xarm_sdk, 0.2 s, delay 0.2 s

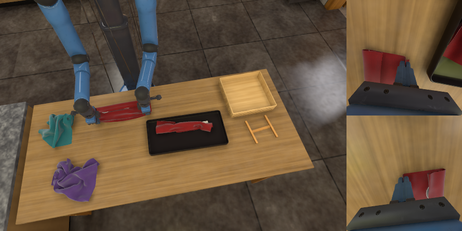R 441 -202 13, -6 -1 -100, -100 0 6, 3. L 437 111 14, -1 -1 -100, 100 0 -1, 3. Base. Camera 1028 191 1121, -44 6 -90, 18 98 -2
right.set_servo_cartesian([441.4, -201.6, 13.5, 176.7, -0.3, -89.9])
right.set_gripper_position(24)
left.set_servo_cartesian([437.3, 111.5, 13.8, -179.3, 0.4, 90.0])
left.set_gripper_position(24)
base.move(0.0, 0.0, 0.0)

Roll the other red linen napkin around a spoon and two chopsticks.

right.set_servo_cartesian([441.6, -201.7, 12.2, 176.7, -0.2, -89.9])
right.set_gripper_position(47)
left.set_servo_cartesian([432.2, 112.2, 11.5, -179.1, 0.3, 90.0])
left.set_gripper_position(33)
base.move(0.1, 0.0, 0.0)
